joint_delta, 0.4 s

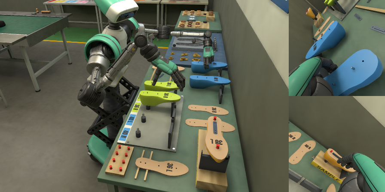R joints 31 71 21 112 75 -102 15, 429 -430 332, 0 0 -100, 100 0 0, 96, tips 15 -12 123, 21 106 124, 4 106 125, -13 107 122, -28 104 102. L joints 79 38 -60 36 105 -85 -102, 626 336 68, 17 0 -99, 1 100 0, 60, tips 16 -8 125, 24 -81 125, 7 -84 125, -10 -40 64, -21 -39 58. Torso joints 235. Base. Camera 522 -1203 802, -20 80 -56, 97 23 -3

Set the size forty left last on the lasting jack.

L504501501501499496503484t501470496i499517498m499516497r500500496l501499496 B500500500
